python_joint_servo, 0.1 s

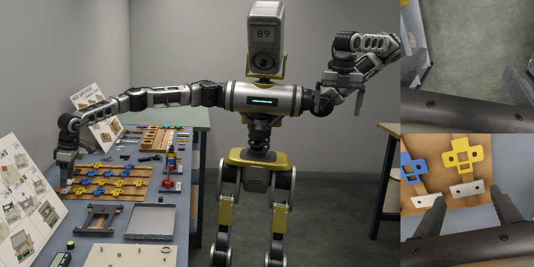R joints 84 65 -95 42 -89 77 -128, 449 -642 50, 3 -11 -99, 96 27 0, 64. L joints -9 136 38 110 -39 92 -139, 326 238 351, 0 0 -100, 0 100 0, 110. Torso joints 428. Base. Camera 1494 40 595, -94 -19 -29, -21 98 4
right.servo_j([1.460, 1.143, -1.657, 0.732, -1.554, 1.339, -2.239])
right.gripper.move(0.064)
left.servo_j([-0.161, 2.381, 0.667, 1.926, -0.687, 1.597, -2.420])
left.gripper.move(0.110)
torso.move(0.428)
base.move(0.000, 0.000, 0.000)

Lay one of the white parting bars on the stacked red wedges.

right.servo_j([1.455, 1.125, -1.656, 0.699, -1.554, 1.331, -2.254])
